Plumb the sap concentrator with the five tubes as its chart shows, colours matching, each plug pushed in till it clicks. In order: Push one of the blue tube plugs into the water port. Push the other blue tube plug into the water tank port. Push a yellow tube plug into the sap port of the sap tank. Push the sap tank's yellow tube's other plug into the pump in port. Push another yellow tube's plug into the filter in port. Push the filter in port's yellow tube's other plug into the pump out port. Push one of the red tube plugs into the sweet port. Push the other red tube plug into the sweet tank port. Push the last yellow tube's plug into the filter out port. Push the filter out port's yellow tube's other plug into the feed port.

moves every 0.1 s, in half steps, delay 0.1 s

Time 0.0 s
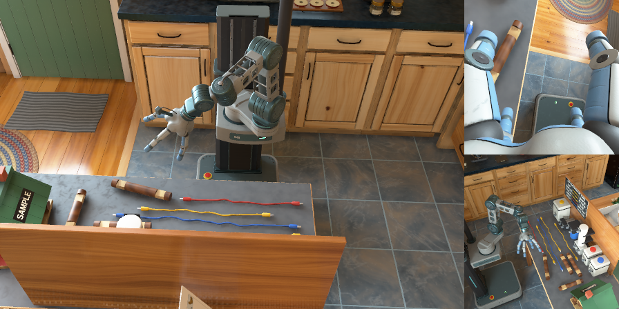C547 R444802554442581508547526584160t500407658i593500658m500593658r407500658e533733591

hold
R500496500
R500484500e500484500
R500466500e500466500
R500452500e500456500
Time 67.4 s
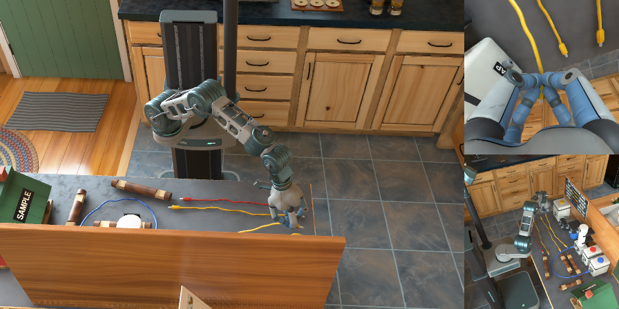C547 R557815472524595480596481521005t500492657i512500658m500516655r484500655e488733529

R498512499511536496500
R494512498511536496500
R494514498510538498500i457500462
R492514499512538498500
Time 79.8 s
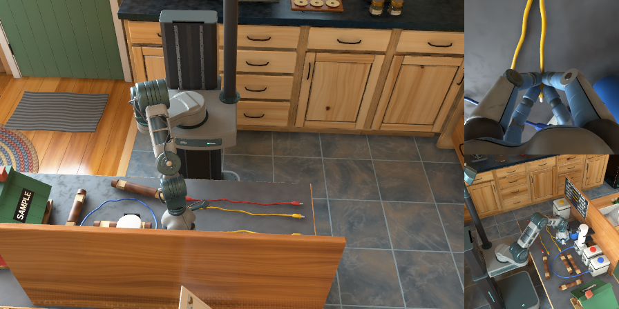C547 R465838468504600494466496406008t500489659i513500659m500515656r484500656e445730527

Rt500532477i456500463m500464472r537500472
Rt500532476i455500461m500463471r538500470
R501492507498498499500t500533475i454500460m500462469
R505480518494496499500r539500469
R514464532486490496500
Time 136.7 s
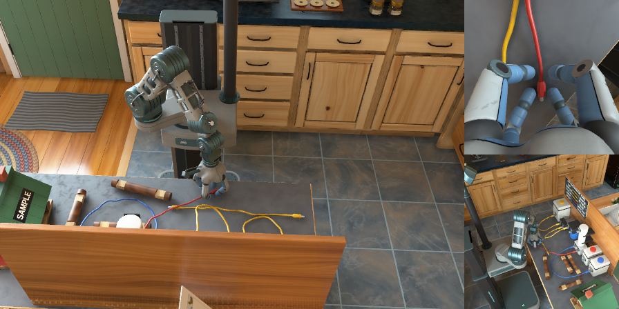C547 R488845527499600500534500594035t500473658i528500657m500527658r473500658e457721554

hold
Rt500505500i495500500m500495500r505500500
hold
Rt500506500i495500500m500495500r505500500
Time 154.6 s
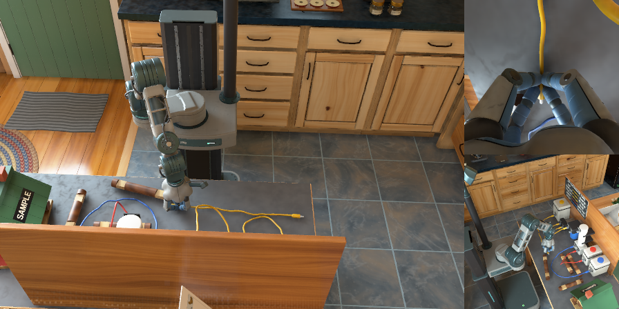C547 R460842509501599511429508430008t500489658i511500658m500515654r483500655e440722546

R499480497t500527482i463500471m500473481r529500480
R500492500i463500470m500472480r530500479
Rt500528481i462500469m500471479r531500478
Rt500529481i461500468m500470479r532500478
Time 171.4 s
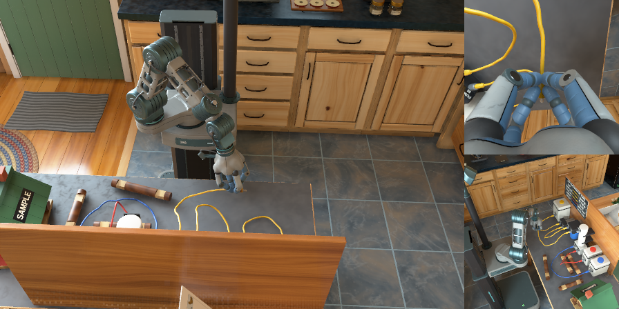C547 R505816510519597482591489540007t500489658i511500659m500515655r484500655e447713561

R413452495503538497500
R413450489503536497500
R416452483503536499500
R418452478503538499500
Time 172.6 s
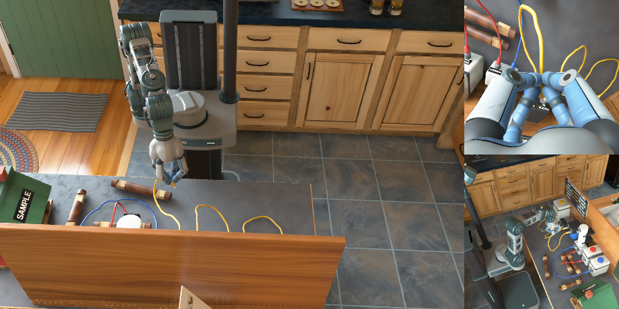C547 R454785491505598480590487459006t500490657i512500659m500515655r484500655e429709571

R430454446506536502500
R434456445506536501500
R445470446511532500500e504518436
R459486449514528502500e508524425
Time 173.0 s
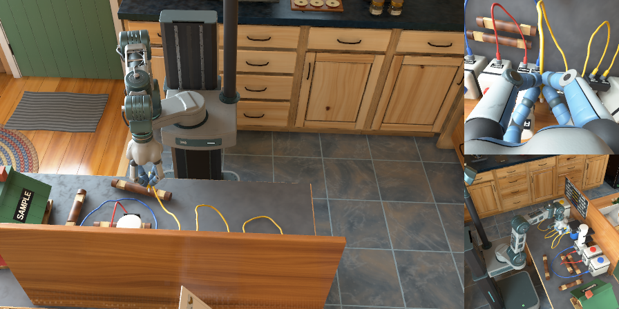C547 R440776480501599485577490437006t500490657i512500659m500515655r484500655e429712561

R475504457519522502500
R490516463520516500500
R499520471518512499500
R499516482513508499500
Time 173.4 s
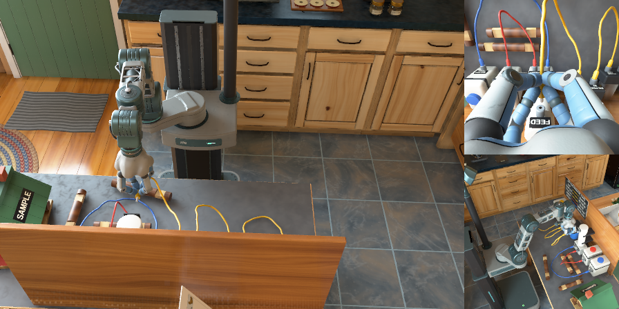C547 R436778472500600499568500427006t500490657i512500659m500515655r484500655e431717545

R500510491
hold
Rt500531478
hold
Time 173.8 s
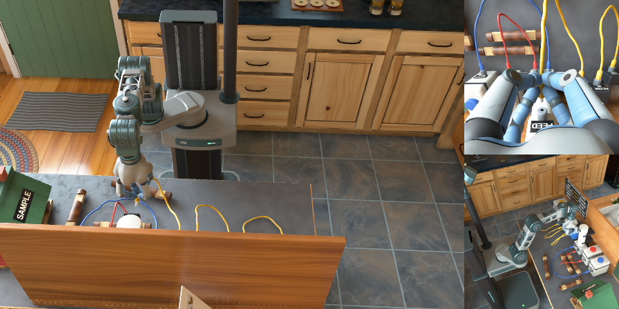C547 R436779471500600502567502426006t500490657i512500659m500515655r484500655e431718542

hold
R499498493498500499500
R498496484496500498500
R499498478
R499502478
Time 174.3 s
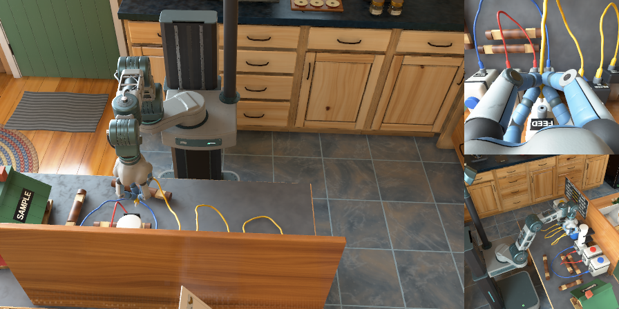C547 R436779469500600501567500426006t500490657i512500659m500515655r484500655e431719540

R500504480
R500506485
R499506487
R498506488498500499500
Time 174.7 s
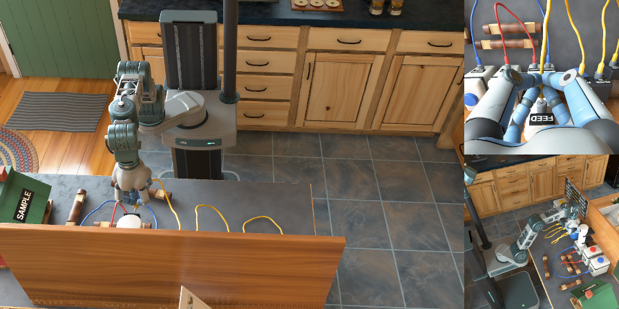C547 R435780465500600501567500426006t500490657i512500659m500515655r484500655e431720536

R500504489
R500500489
hold
hold
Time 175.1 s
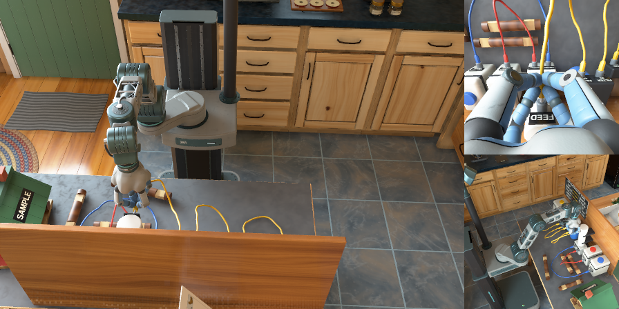C547 R435780464501600501567500426006t500490657i512500659m500515655r484500655e431721535

R500498500
R500496511
R500494524
R501492533
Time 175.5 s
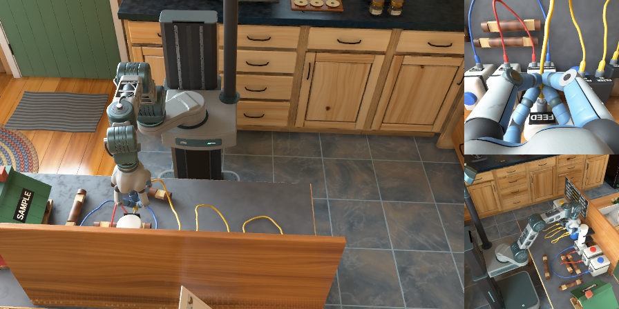C547 R435780465501600500567500426006t500490657i512500659m500515655r484500655e431719538

R502494531
R500496524e492496523
R500500515
hold
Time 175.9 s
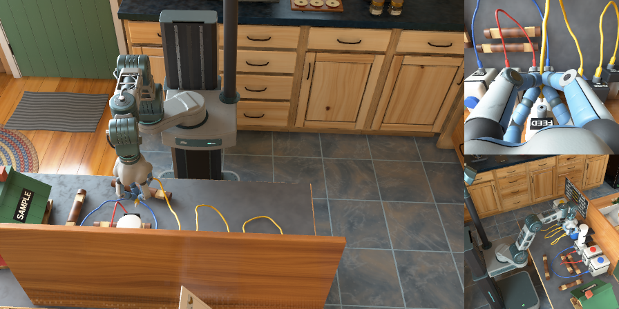C547 R436779471501600500567499426006t500490657i512500659m500515655r484500655e429718543

hold
hold
hold
R500500491502498501500
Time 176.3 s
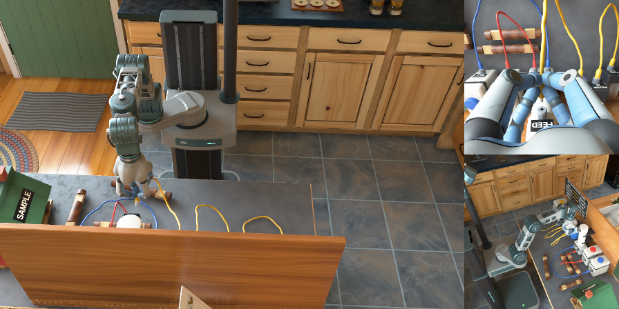C547 R436779472501600500567499426006t500490657i512500659m500515655r484500655e429718543

R502500481
R502502475501498503500
R500502474
R501504478
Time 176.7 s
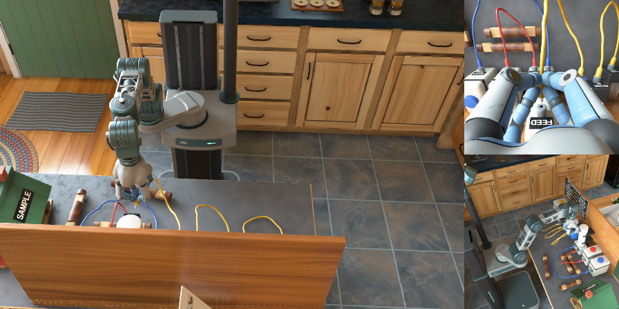C547 R436779468500600501568501427006t500490657i512500659m500515655r484500655e431720538

R501508483
R499510487
R500508491
R500504491
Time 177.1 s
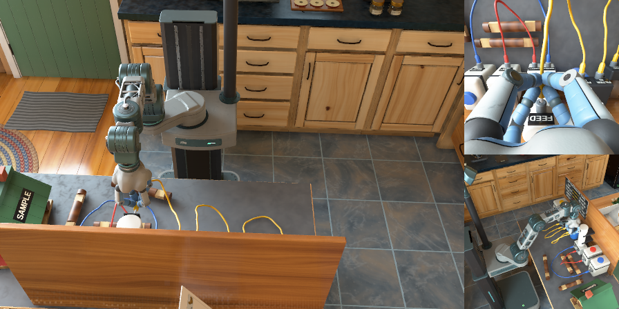C547 R436780464500600501568501427006t500490657i512500659m500515655r484500655e433721535

R501500494
R502498494
hold
hold
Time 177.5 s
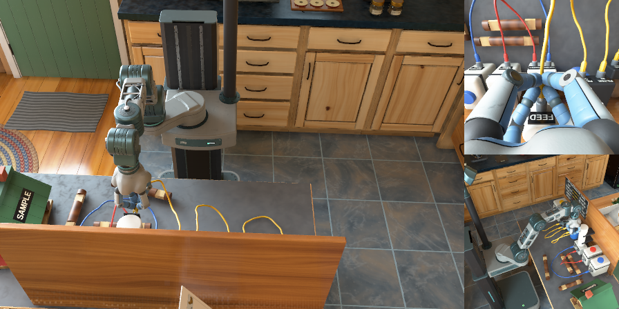C547 R435781463499600501568501426006t500490657i512500659m500515655r484500655e433721534

R501500498
hold
R502500496
R501500492
R502498486
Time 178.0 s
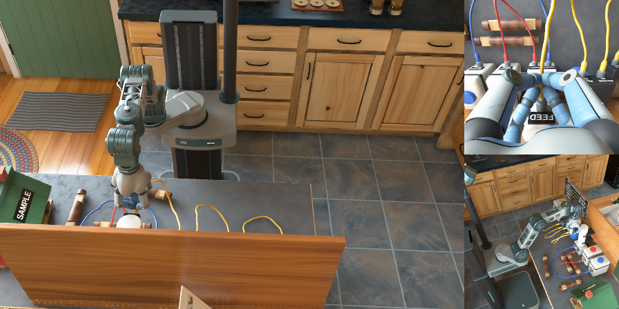C547 R435781463499600501568501427006t500490657i512500659m500515655r484500655e434721534

R502498481
R501498483
R502498481
R501496478
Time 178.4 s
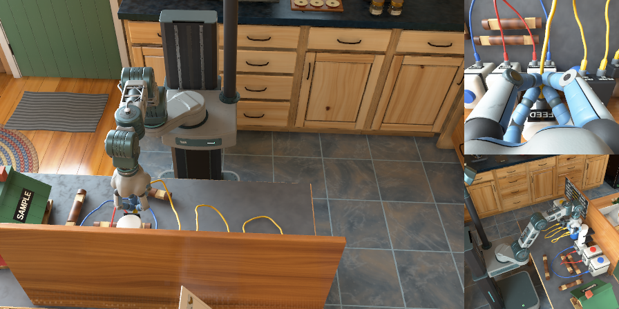C547 R435780461500600502568502427006t500490657i512500659m500515655r484500655e435722531

R500496480
R501494483
hold
hold
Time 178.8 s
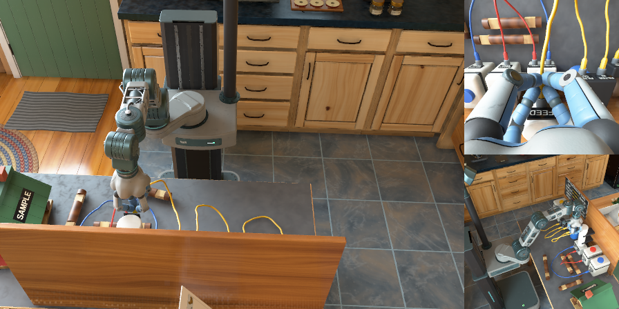C547 R435780461500600503568503427006t500490657i512500659m500515655r484500655e436722529

R501496483
R502498486
R501500492
R501500498
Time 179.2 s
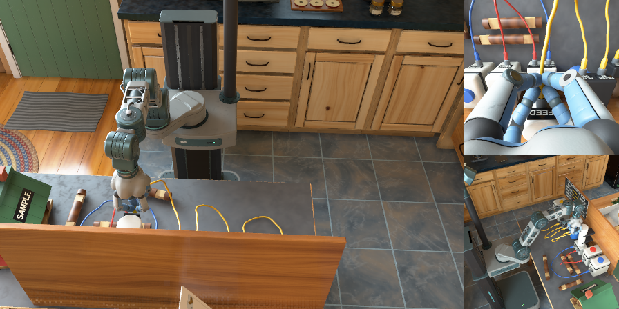C547 R435780461499600502568502427006t500490657i512500659m500515655r484500655e436721530

R502500501
R501500503
hold
hold
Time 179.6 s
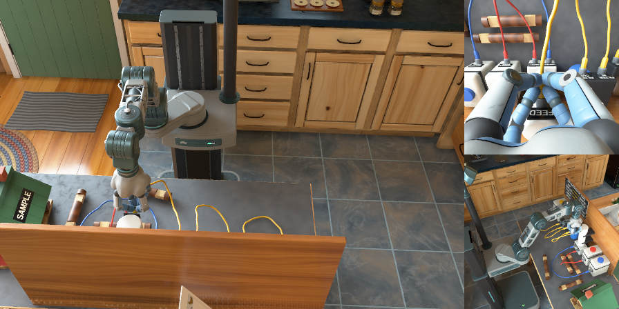C547 R435781461499600501568501427006t500490657i512500659m500515655r484500655e435721532

Ri456500461m500465472
Rt500521486i466500473m500474482r528500481
R500500500t500501496i491500490m500493495r508500495
Rt500486500i511500497m500508502r493500502
Rt500484501i513500498m500511503r490500503
Ri515500502m500511504r489500503
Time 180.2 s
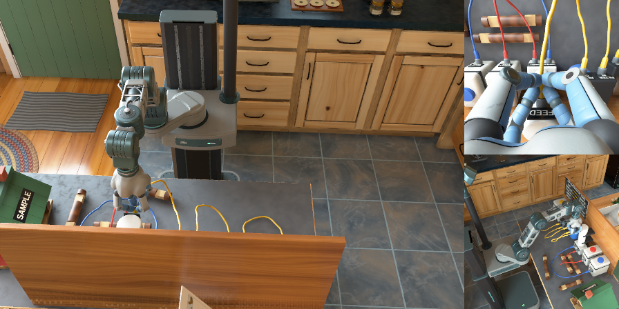C547 R435780461499600501568501427016t500483656i515500656m500518655r482500655e435721532

Rt500495501i507500501r491500502
Rm500502500r498500500
Rm500499499
R501494503498500499500t500495500i505500500m500504499r497500499
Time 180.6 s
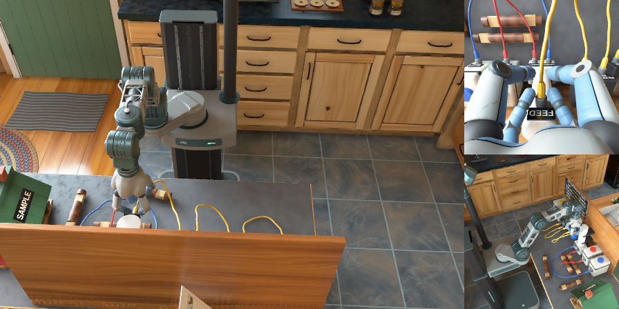C547 R435781461499600501568501427033t500474657i525500657m500527658r473500658e435721532

R501488507494500499500r497500500
R500478515487500501500r497500500
R499470522480500502500t500499500
R502464536475500502500
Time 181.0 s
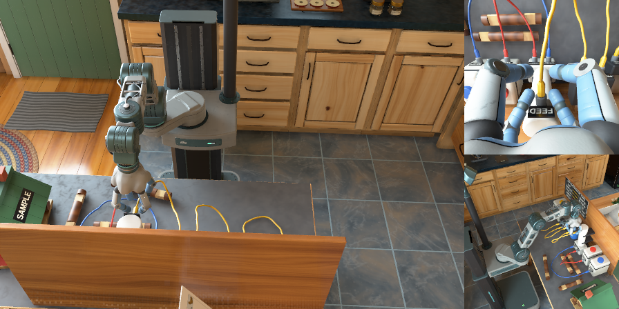C547 R435777463499600492568495427042t500469657i530500657m500530657r470500657e433717540

R501464557475500502500
R502468577475500502500
R502474590478500501500
R503478595480500500500
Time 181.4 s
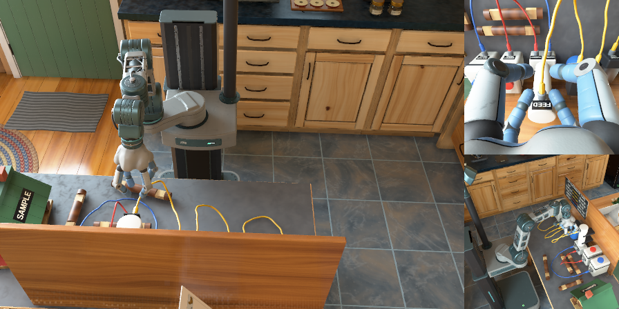C547 R436771475497597475568484429042t500469657i530500657m500531657r470500657e429710566

R502482590482500501500
R502486575485500500500
R501490553491500500500
R501494529496500500500
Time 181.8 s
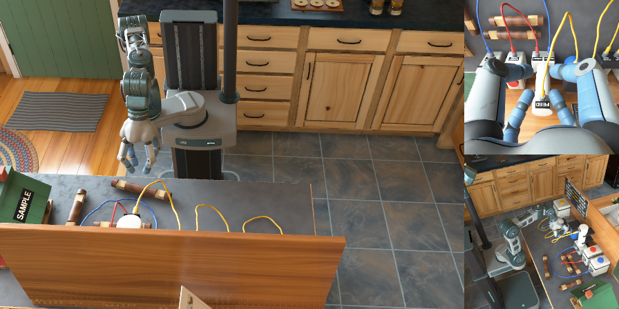C547 R436767493496592462568474432042t500469657i530500657m500531657r470500657e423709588

R502498512
R501500503
hold
hold
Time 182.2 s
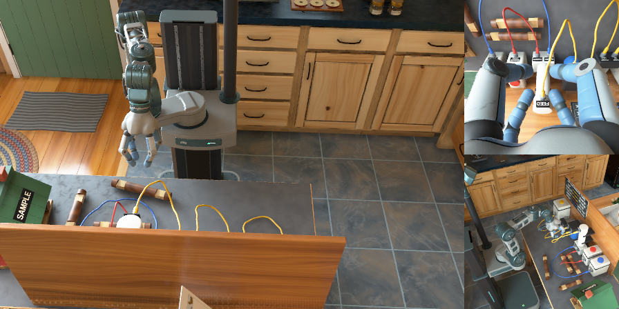C547 R436767495496592461568474432042t500469657i530500657m500531657r470500657e423709589

hold
hold
hold
hold
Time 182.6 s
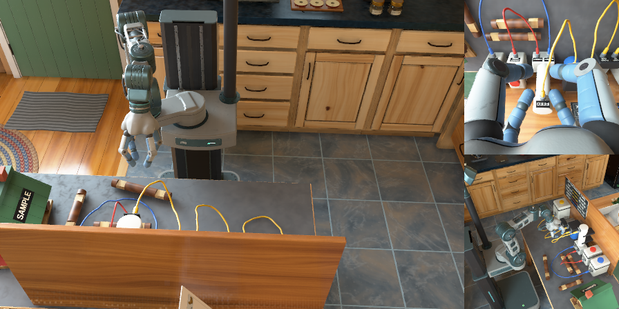C547 R436767495496592461568474432042t500469657i530500657m500531657r470500657e423709589

hold
hold
hold
hold
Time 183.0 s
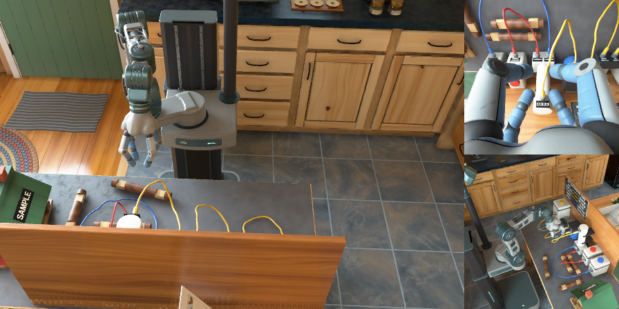C547 R436767495496592461568474432042t500469657i530500657m500531657r470500657e423709589

done
